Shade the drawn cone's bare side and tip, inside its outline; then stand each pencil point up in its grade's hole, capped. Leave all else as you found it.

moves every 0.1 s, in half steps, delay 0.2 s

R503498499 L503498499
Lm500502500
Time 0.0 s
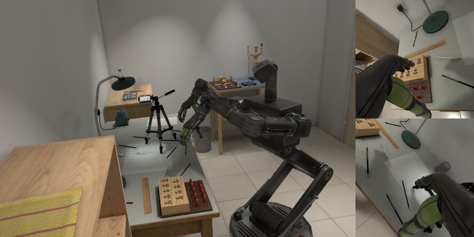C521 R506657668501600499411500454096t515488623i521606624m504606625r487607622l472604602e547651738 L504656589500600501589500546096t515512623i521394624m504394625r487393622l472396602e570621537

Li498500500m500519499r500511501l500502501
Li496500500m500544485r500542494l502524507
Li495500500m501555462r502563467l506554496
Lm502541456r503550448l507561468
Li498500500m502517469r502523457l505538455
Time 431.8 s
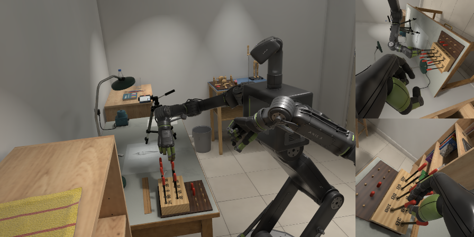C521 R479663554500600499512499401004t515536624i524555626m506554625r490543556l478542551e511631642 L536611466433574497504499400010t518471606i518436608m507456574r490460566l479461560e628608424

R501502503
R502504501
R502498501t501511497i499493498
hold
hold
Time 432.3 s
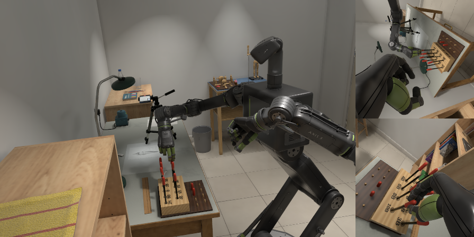C521 R479664554500600499512499401004t515536624i524555625m506554625r490543556l478542551e511632642 L536611466433574497504499400010t518471606i518436608m507456574r490460566l479461560e628608424

Ri498494497
hold
hold
Rt501507498i499496499m500497499
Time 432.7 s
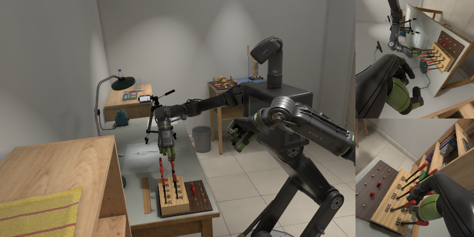C521 R479664554500600499512499401004t515535624i524554625m506554625r490543556l478542551e511632642 L536611466433574497504499400010t518471606i518436608m507456574r490460566l479461560e628608424

Rt500501500i500499500m500499500
Rt500498500i500501500m500502500
Rt500496500i500503500m500504500
Rt500493500i501509500m500509500r500499501l500499501
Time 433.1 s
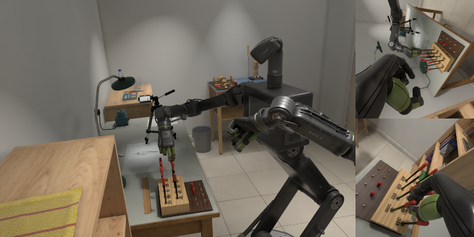C521 R479664554500600499512499401005t515535625i524555626m506554626r490543556l478542551e511632642 L536611466433574497504499400010t518471606i518436608m507456574r490460566l479461560e628608424

Rt500491500i500512500m500512500r500499502
Rt500496500i500508500m500508500r500498506l500499504
Rr500499504l501499504
Rr500497504l501499506
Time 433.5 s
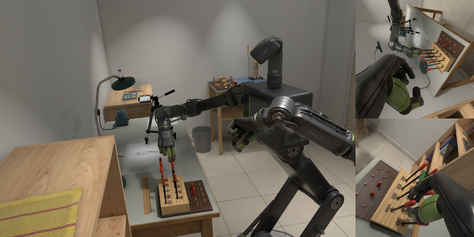C521 R479664554500600499512499401023t514527625i524565625m506565625r490542557l478541552e511632642 L536611466433574497504499400010t518471606i518436608m507456574r490460566l479461560e628608424

Rr500499505
R501494503l500499504
R501486503r500501503l500500502
R502476501
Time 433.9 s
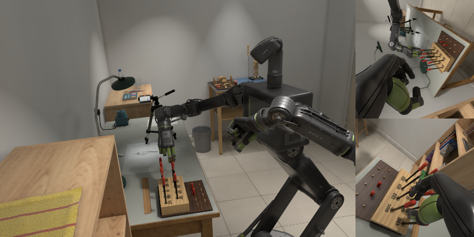C521 R479664554500600499512499401025t515527625i524567625m506567625r490539563l479539557e511632642 L536611466433574497504499400010t518471606i518436608m507456574r490460566l479461560e628608424

R504466502r500500501
R513466502499500502500
R535472506498502504500
R558494508497502505500
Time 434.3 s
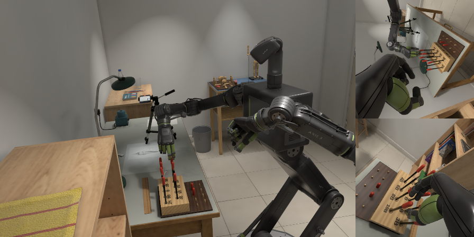C521 R479659554500600499512499401025t515527625i524567625m506567625r490540566l478539559e510629642 L536611466433574497504499400010t518471606i518436608m507456574r490460566l479461560e628608424

R579538502497500507500
R584576496499498506500
R573598491501496503500
R553606486503498499500
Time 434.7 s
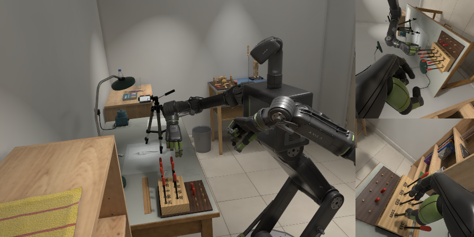C521 R492662554495600497512498401025t515527625i524567625m506567625r490540566l478539559e516633649 L536611466433574497504499400010t518471606i518436608m507456574r490460566l479461560e628608424

R527602484503500495500
R511590487504502491500
R503572495
R501548498
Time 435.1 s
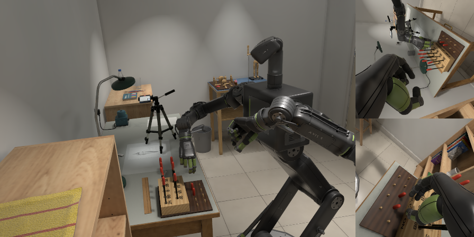C521 R502682551497600499513499401025t515527625i524567625m506567625r490540566l478539559e519640648 L536611466433574497504499400010t518471606i518436608m507456574r490460566l479461560e628609424

R500522500500500500500
hold
R501498503
hold
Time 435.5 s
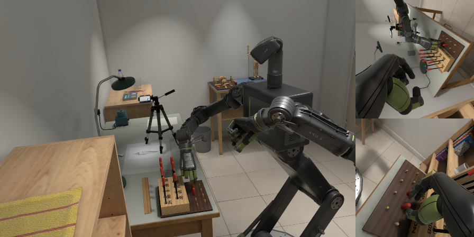C521 R502693550500600500512500401025t515527625i524567625m506567625r490540566l478539559e520645646 L536611466433574497504499400010t518471606i518436608m507456574r490460566l479461560e628609424

hold
R499506502
R497516501
R497522501
R499522502
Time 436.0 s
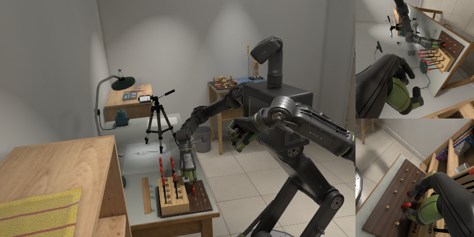C521 R502695550499600500512500401025t515527625i524567625m506567625r490540566l478539559e520645646 L536611466433574497504499400010t518471606i518436608m507456574r490460566l479461560e628609424

R501518503
R502512501498502499500
hold
R501500503500500500500
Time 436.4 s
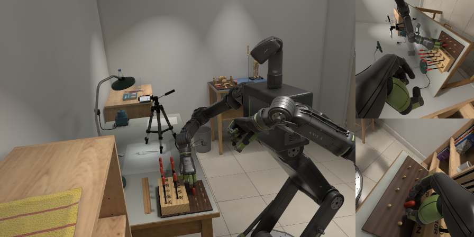C521 R501699550500600500511500401025t515527625i524567625m506567625r490540566l478539559e522647646 L536611466433574497504499400010t518471606i518436608m507456574r490460566l479461560e628609424

Rt500506500i500495500m500495500
hold
Rt500506500i500494500m500495500
Rt500506500i500494500m500495500
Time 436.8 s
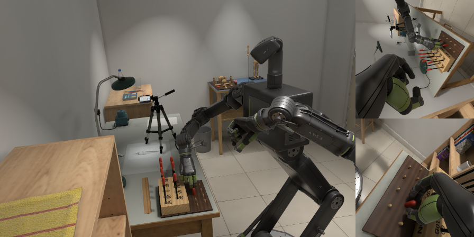C521 R501700550500600500511500401019t515530625i524564626m506564625r490540566l478539559e522647646 L536611466433574497504499400010t518471606i518436608m507456574r490460566l479461560e628609424

Rt500505500i500494500m500495500
Rt500506500i500494500m500495500
Rt500501500i500494500m500494500
Rt501505498i499497499m500498499
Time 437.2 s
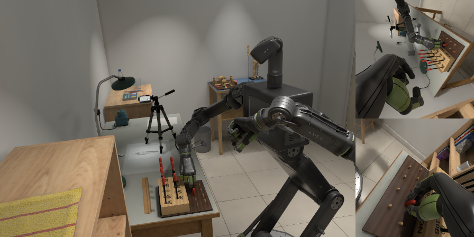C521 R501700550500600500511500401007t515536625i524557626m506558626r490540566l478539559e522647646 L536611466433574497504499400010t518471606i518436608m507456574r490460566l479461560e628609424

Rt501511496i498496498m500497498r500500498l501500499
Rt502518493i498495497m500495496r500500497l501500497
Rt502518494i498492497m500493496
Rt502516494r500500497l501500497
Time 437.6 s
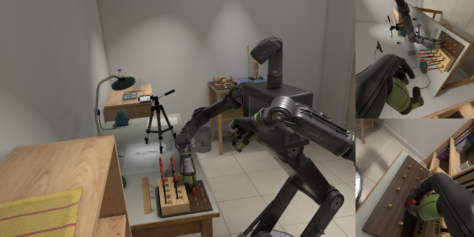C521 R501700550500600500511500401004t515537624i524556626m506557626r490540565l479539559e522647646 L536611466433574497504499400010t518471606i518436608m507456574r490460566l479461560e628609424

R502498501t502514495m499492496r500500497
Rr500500497l500500498
Rr500500497l500500498
hold
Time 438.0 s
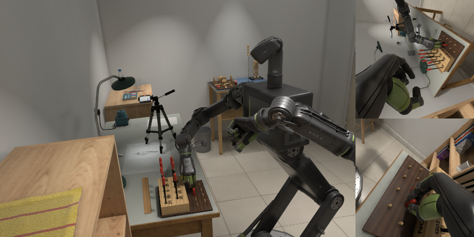C521 R501700550500600500511500401003t515539624i524556626m506557625r490540561l479539555e522647646 L536611466433574497504499400010t518471606i518436608m507456574r490460566l479461560e628609424

R502492501t501514495r500501497l500501498
R502484501
R500476500
R502468501r499501499l500501499
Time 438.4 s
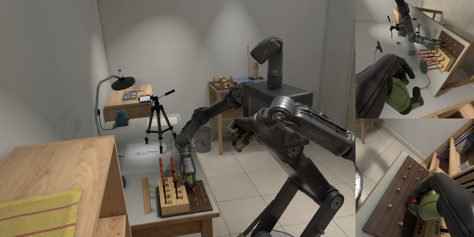C521 R502698550500600500512500401003t515539624i524556626m506557625r491540558l479540553e521647646 L536611466433574497504499400010t518471606i518436608m507456574r490460566l479461560e628609424

R501460503
R502454501e488478503
R504442495r500501499l500501499
R508430488497498501500
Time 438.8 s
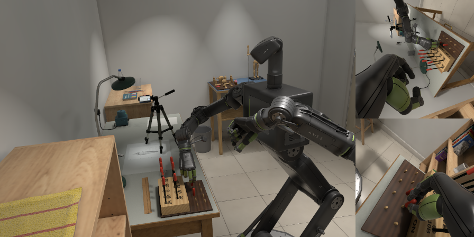C521 R501692550500600500511500401003t515539624i524556626m506557625r490541557l478541552e520645646 L536611466433574497504499400010t518471606i518436608m507456574r490460566l479461560e628609424

R508418469494494504500
R502410454495494506500
R474410461502496501500
R446410474505498494500
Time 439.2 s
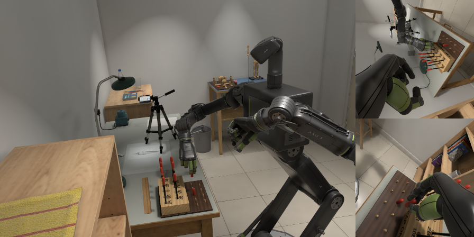C521 R502673544497600497515498401003t515539624i524556626m506557625r490542556l478542551e514639642 L536611466433574497504499400010t518471606i518436608m507456574r490460566l479461560e628608424

R439412471506500496500
R446416461504500502500
R451428459499502502500
R455444465498504499500
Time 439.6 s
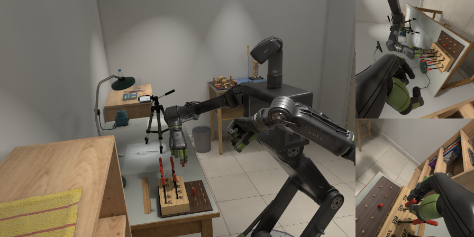C521 R490655536499600502515502401003t515539624i524556626m506557625r490542556l478542551e505630628 L536611466433574497504499400010t518471606i518436608m507456574r490460566l479461560e628608424

R462478477498506499500
R475504488498504499500
R488512497498502499500
hold
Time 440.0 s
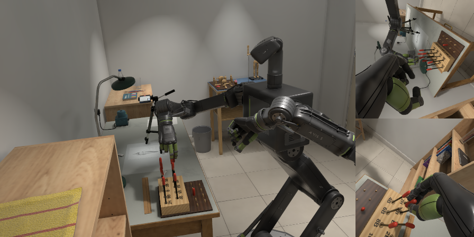C521 R482649530500600501513501401003t515539624i524556626m506557625r490542556l478542551e501627620 L536611466433574497504499400010t518471606i518436608m507456574r490460566l479461560e629608424

hold
Ri498491496r500501500
hold
R500502504
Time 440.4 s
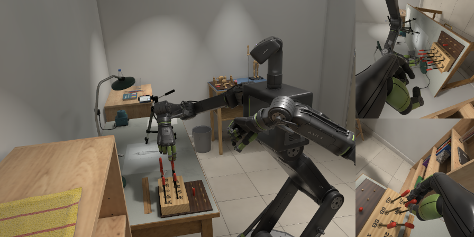C521 R482650530500600500512500401003t515539624i524555626m506557625r490542556l478542551e502627620 L536611466433574497504499400010t518471606i518436608m507456574r490460566l479461560e629608424

R502506505
R505508507
R505508507
R505508507
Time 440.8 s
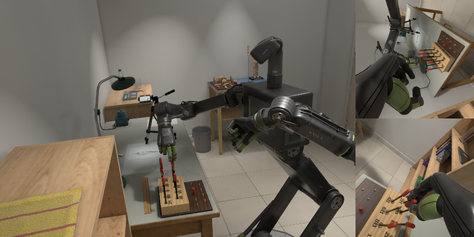C521 R482651531500600500512500401002t514538624i524555625m506557625r490543556l478542551e502628621 L536611466433574497504499400010t518471606i518436608m507456574r490460566l479461560e629608424

R505508504
R503510504
R503510504
R503510504
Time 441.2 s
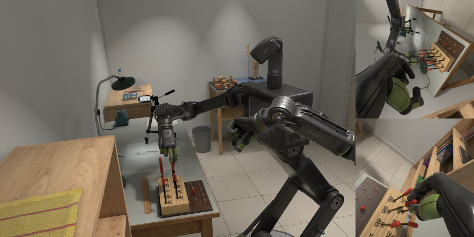C521 R482654531500600500512500401002t514538624i524555625m506557625r490543556l478542551e503629622 L536611466433574497504499400010t518471606i518436608m507456574r490460566l479461560e629608424

R501508503
R501508503
R501510503
R501510503
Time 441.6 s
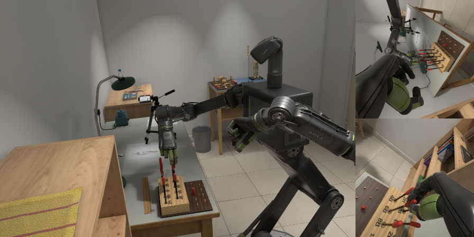C521 R482656531500600500512500401002t514538624i524555625m506557625r490543556l478542551e503631622 L536611466433574497504499400010t518471606i518436608m507456574r490460566l479461560e629608424

R501510503e500498504
R501510503
R501508503
R501510503
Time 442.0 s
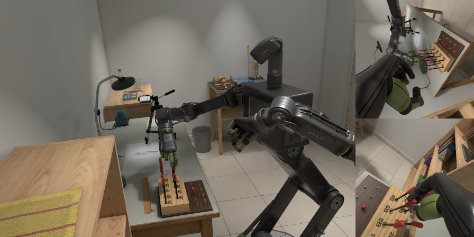C521 R482659531500600500512500401002t514538624i524555625m506557625r490543556l478542551e503631623 L536611466433574497504499400010t518471606i518436608m507456574r490460566l479461560e628608424

R501510503
R501508503
R501508503
R501508503
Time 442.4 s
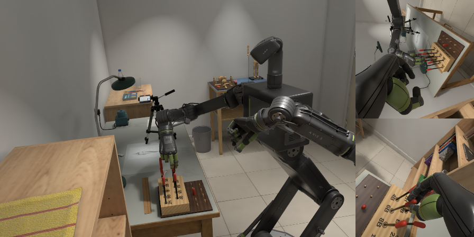C521 R482661531500600500512500401002t514538624i524555625m506557625r490543556l478542551e504632623 L536611466433574497504499400010t518471606i518436608m507456574r490460566l479461560e628608424

R501506503
R501504503
R501502503
R501502503
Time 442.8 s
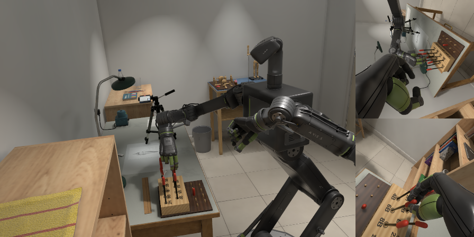C521 R482663531500600500512500401002t514538624i524555625m506557625r490543556l478542551e504633623 L536611466433574497504499400010t518471606i518436608m507456574r490460566l479461560e628608424

R501502503
R501504503
R501498503
hold
hold
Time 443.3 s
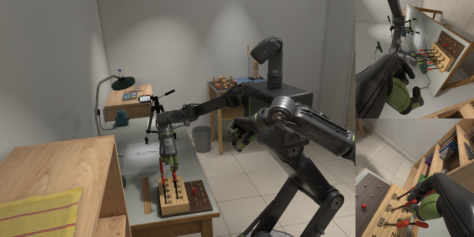C521 R482663531500600500512500401002t514538624i524555625m506557625r490543556l478542551e504633623 L536611466433574497504499400010t518471606i518436608m507456574r490460566l479461560e628608424

hold
hold
hold
hold
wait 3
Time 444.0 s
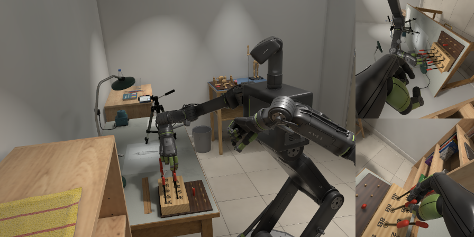C521 R482663531500600500512500401002t514538624i524555625m506557625r490543556l478542551e504633623 L536611466433574497504499400010t518471606i518436608m507456574r490460566l479461560e628608424

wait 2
Rt501507498i499496499m500496499
Rt501500500i500499500m500499500
Rt500498500i500502500m500502500
Rt500496500i500504500m500504500
Rt500491500i501511500m500510500r500499502l500499501
Rt501491500i500511500m500511500r500499504l501498505
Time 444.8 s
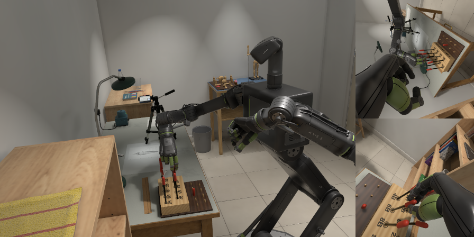C521 R482663531500600500512500401008t514536624i524557625m506559625r490543556l478542551e504633623 L536611466433574497504499400010t518471606i518436608m507456574r490460566l479461560e628608424

Rt501494500i499507500m500505500l500499503
Ri499502500m501500500r500499506l501499505
Rl500499504
Ri500499500r500499505
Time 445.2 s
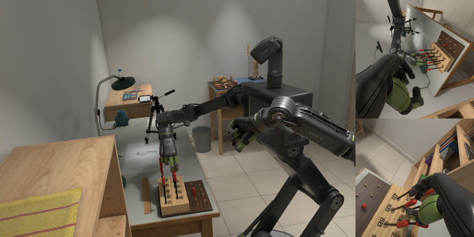C521 R482663531500600500512500401025t515527624i524567625m506568625r490541561l478540555e504633623 L536611466433574497504499400010t518471606i518436608m507456574r490460566l479461560e628608424

R501492503r500500502l500499502
R501484503r500500502
R502474501l501500501
R504466502
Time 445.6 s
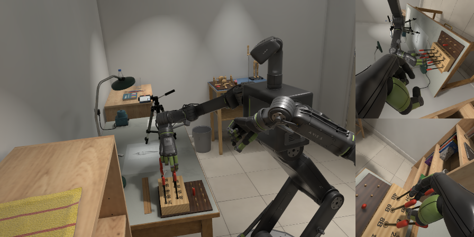C521 R482662531500600500512500401024t515527624i524566625m507567625r490541565l478539559e504633623 L536611466433574497504499400010t518471606i518436608m507456574r490460566l479461560e628608424

R515468505499502502500
R534480508496504505500
R556512507493502505500
R577556506496496505500
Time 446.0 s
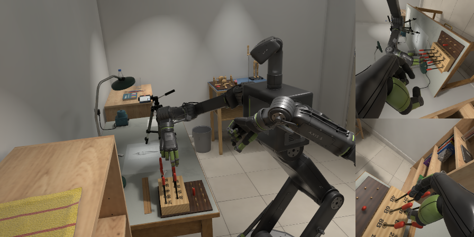C521 R486656532498600499511499401024t515527624i524566625m507567625r490541566l479539559e504631625 L536611466433574497504499400010t518471606i518436608m507456574r490460566l479461560e628608424

R578586513499494502500
R569598527502496501500
R546600533504498500500
R516596532504502495500
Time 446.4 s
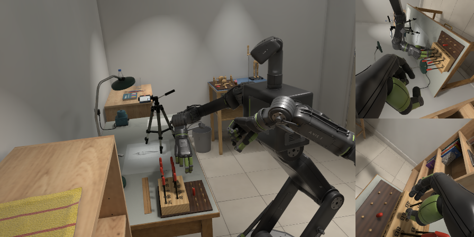C521 R501672534496600497513498401024t515527624i524566625m507567625r490541566l479539559e510640633 L536611466433574497504499400010t518471606i518436608m507456574r490460566l479461560e628608424

R499584526503504493500
R495566515503502495500
R498542508
R501516503
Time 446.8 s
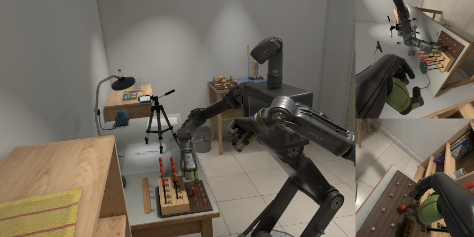C521 R503689539500600500512500401024t515527624i524566625m507567625r490541566l479539559e515645637 L536611466433574497504499400010t518471606i518436608m507456574r490460566l479461560e628609424

hold
hold
hold
hold
R499498502
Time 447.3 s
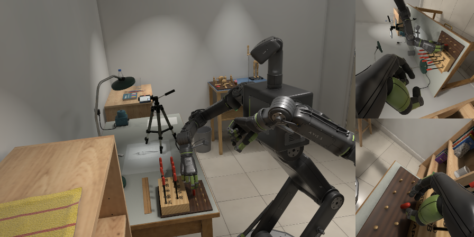C521 R503693539500600500512500401024t515527624i524566625m507567625r490541566l479539559e516647637 L536611466433574497504499400010t518471606i518436608m507456574r490460566l479461560e628609424

R499496502
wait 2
R501498503
hold
R501500503
R503510504
R503520504
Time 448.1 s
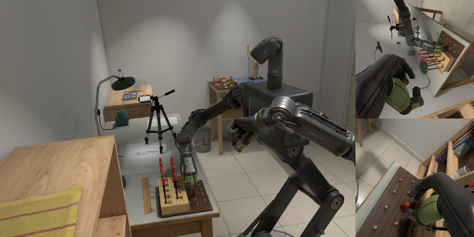C521 R503693539500600500512500401024t515527624i524566625m507567625r490541566l479539559e516647637 L536611466433574497504499400010t518471606i518436608m507456574r490460566l479461560e628609424

R504524502
R502522501
R501518503
R501512503
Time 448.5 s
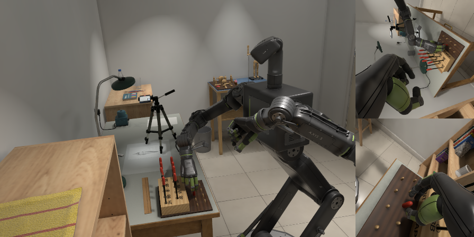C521 R503697539500600500512500401024t515527624i524566625m507567625r490541566l479539559e517649637 L536611466433574497504499400010t518471606i518436608m507456574r490460566l479461560e628609424

hold
R502500501
Rt500505500i500495500m500495500
hold
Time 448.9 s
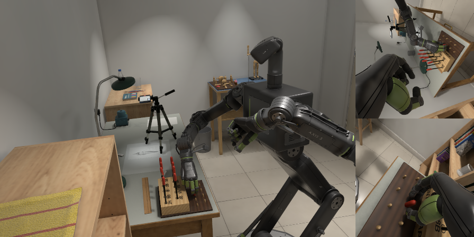C521 R503700539500600500512500401024t515527624i524566625m507567625r490541566l479539559e518650637 L536611466433574497504499400010t518471606i518436608m507456574r490460566l479461560e628609424

Rt500505500i500495500m500495500
Rt500504500i500495500m500495500
Rt500504500i500495500m500495500
Rt500504500i500494500m500495500
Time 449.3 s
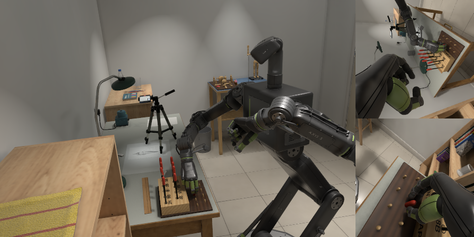C521 R503700539500600500512500401014t515532624i524561625m507561625r490541566l479539559e518650636 L536611466433574497504499400010t518471606i518436608m507456574r490460566l479461560e628609424

R501498503t500504500i500494500m500495500
Rt499500500i500494500m500499500
Rt500506498i499497498m499497498r500500499
Rt501513496i498496498m499495497r500500497l500500498
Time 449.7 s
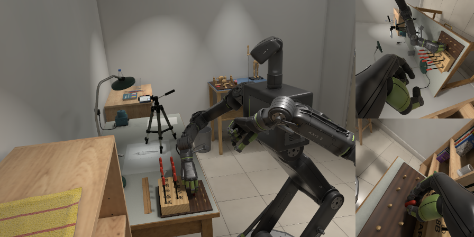C521 R503700539500600500512500401006t515534625i525555626m507556626r490541566l479539559e518650637 L536611466433574497504499400010t518471606i518436608m507456574r490460566l479461560e628609424

Rt502516495i498497498m499494497
Rt502511496m500495498r500500497l501500497
Ri499495498r500500497
Rm500494497l501501498
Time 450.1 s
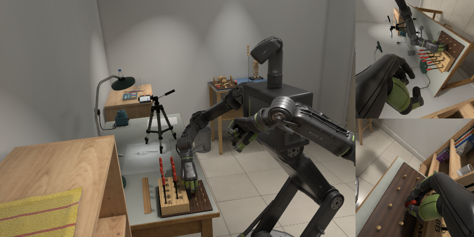C521 R503700539500600500512500401003t515537624i524555626m506556625r490541564l479539558e518650637 L536611466433574497504499400010t518471606i518436608m507456574r490460566l479461560e628609424

Rt501510497r500500497l500500498
R501496503l500500498
R501490503t501511497r500500497l500500498
R502484501t501512496l500501498
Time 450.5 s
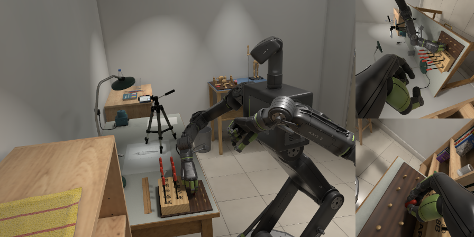C521 R503700539500600500512500401004t515537624i524555625m506556625r490540560l479540555e518650637 L536611466433574497504499400010t518471606i518436608m507456574r490460566l479461560e628609424

R502476501i498494497r500501498l500501498
R501470503r499501498
R501462503m500494497l500501499
R503454499t501512496r499501499l500501499e486478502
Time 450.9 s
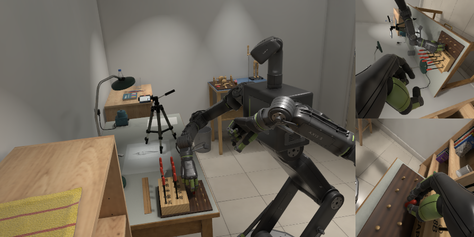C521 R503697539500600500512500401003t515537624i524555625m506556625r491541558l479540553e517649637 L536611466433574497504499400010t518471606i518436608m507456574r490460566l479461560e628609424

R505440494
R510428483500498500500
R515420460499494497500t500513496m499493497r500501499
R511416445500492496500
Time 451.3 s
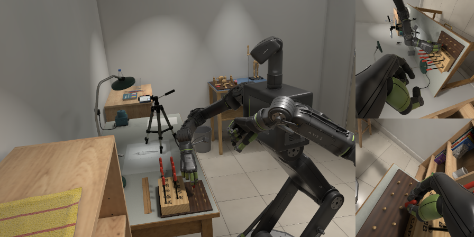C521 R503687539500600500512500401004t515537624i524555625m506556625r490542557l478541551e515644637 L536611466433574497504499400010t518471606i518436608m507456574r490460566l479461560e628609424

R481410457503498495500t501513495
R448404479503502493500t501513495i499493498
R432404489504504497500m500492496r500501500
R428408488505502504500
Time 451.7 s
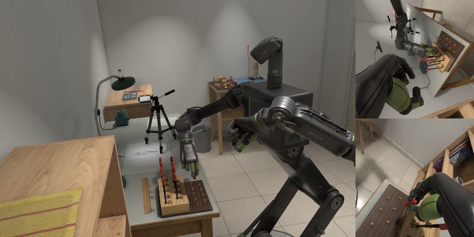C521 R502667529503600501515501401003t515537624i524555625m505556625r490543556l478542551e505636624 L536611466433574497504499400010t518471606i518436608m507456574r490460566l479461560e628609424

R419424483502502505500
R409444481497502505500
R410466483496502505500
R419484488494502504500
